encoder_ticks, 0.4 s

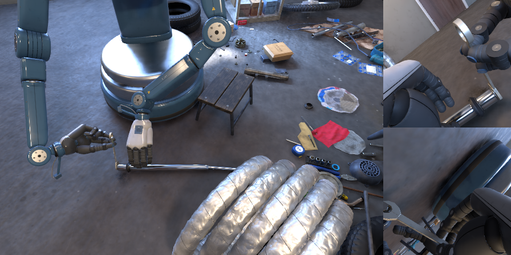R joints 23 23 -31 35 97 -104 122, 512 -208 157, 13 99 -9, -95 10 -31, 6, tips 21 51 177, 34 78 179, 9 79 178, -14 61 79, -31 59 72. L joints 33 10 -103 69 -28 -56 110, 563 -105 65, 26 -8 -96, -94 19 -27, 30, tips 21 -41 176, 30 -92 178, 6 -92 177, -18 -93 173, -39 -96 155. Torso joints 23. Camera 1190 78 1002, -64 8 -77, 15 99 -3
2307,2307,1694,2444,3157,863,3439,6,21,51,177,34,78,179,9,79,178,-14,61,79,-31,59,72,2426,2163,879,2833,1729,1410,3300,30,21,-41,176,30,-92,178,6,-92,177,-18,-93,173,-39,-96,155,23

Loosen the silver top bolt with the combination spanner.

2308,2306,1694,2443,3157,863,3439,0,28,79,167,30,62,172,8,69,174,-14,61,79,-30,59,72,2419,2153,885,2821,1725,1404,3308,9,21,-53,176,30,-79,178,6,-81,177,-18,-84,173,-39,-84,155,23
